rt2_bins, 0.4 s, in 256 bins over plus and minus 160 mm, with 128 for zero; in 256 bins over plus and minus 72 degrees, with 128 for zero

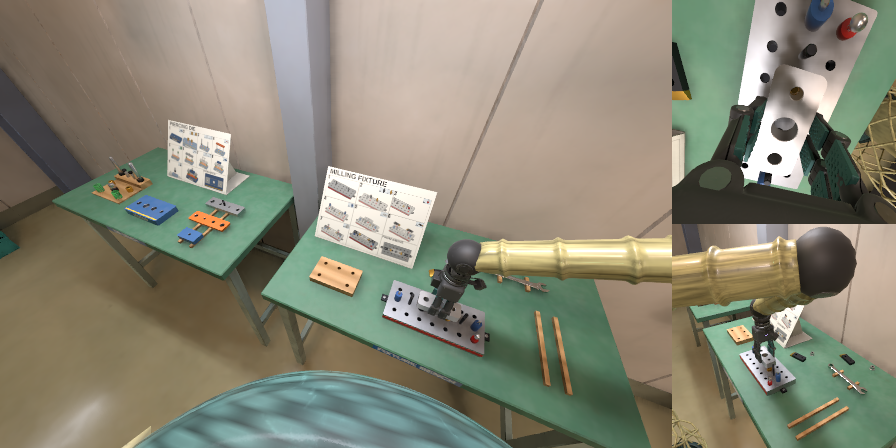R 567 -198 934, 0 0 -100, -98 18 0, 50. Base. Camera 129 19 1643, 69 17 -70, 24 -97 0

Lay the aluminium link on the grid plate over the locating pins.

0 128 129 117 128 128 128 164 128 128 128
